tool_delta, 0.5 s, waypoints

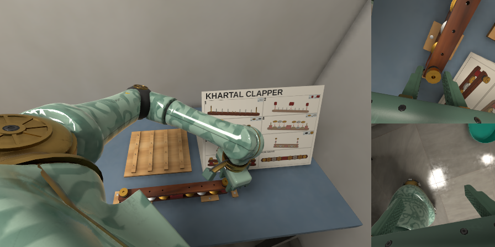R 352 633 -425, -1 100 -1, 1 -1 -100, 110. L 130 511 239, 0 100 1, -29 -1 96, 36. Base. Head 43 46. Camera 1397, 0 72 70, 100 0 0

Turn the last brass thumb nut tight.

R500500500 L500501500500500376500 B500500500 E500500
